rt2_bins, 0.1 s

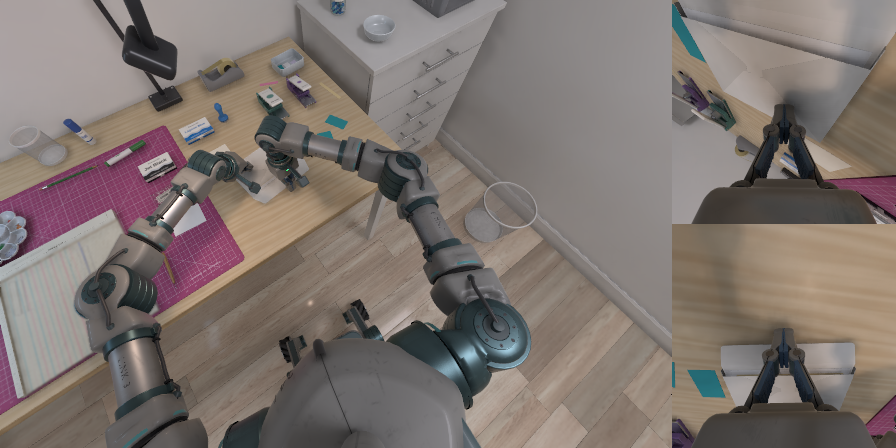R 616 -97 16, -5 -2 -100, -30 95 -1, 0. L 736 -2 24, 46 -37 -81, -23 83 -51, 0. Base. Camera 163 -26 737, 35 -18 -92, -45 -89 0

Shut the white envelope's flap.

0 128 128 131 128 128 128 254 128 128 128 128 128 128 255 128 128 128
